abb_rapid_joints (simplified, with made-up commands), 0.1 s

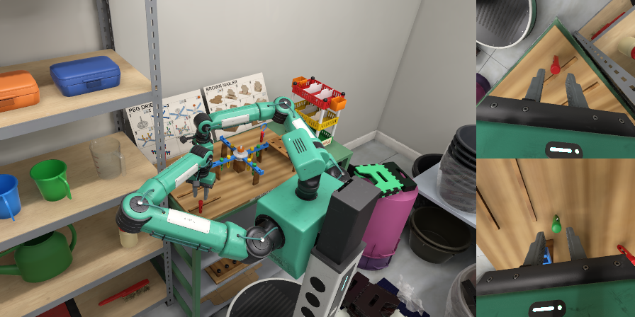R joints 114 13 -103 83 -66 85 -13, 601 13 124, 1 0 -100, 98 -18 1, 34. L joints 121 46 -102 125 -67 85 15, 434 167 121, 1 -2 -100, 88 48 0, 34. Torso joints 455. Base. Camera -418 921 1166, 53 -60 -60, -71 -70 7
T_ROB_R: MoveAbsJ [114.2,13.0,-103.2,83.4,-66.5,85.5,-12.6], v10, fine, tool0;
T_ROB_R: g_MoveTo 34.2;
T_ROB_L: MoveAbsJ [121.3,46.2,-102.1,125.3,-66.9,85.4,14.7], v10, fine, tool0;
T_ROB_L: g_MoveTo 34.3;
Set_torso [455.3];
Set_base [0.0,0.0,0.0];

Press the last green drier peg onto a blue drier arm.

T_ROB_R: MoveAbsJ [114.1,13.0,-103.2,83.5,-66.6,85.2,-12.6], v20, fine, tool0;
T_ROB_L: MoveAbsJ [121.2,46.2,-102.1,125.1,-66.8,85.6,14.9], v20, fine, tool0;
Set_base [0.1,-0.1,0.0];
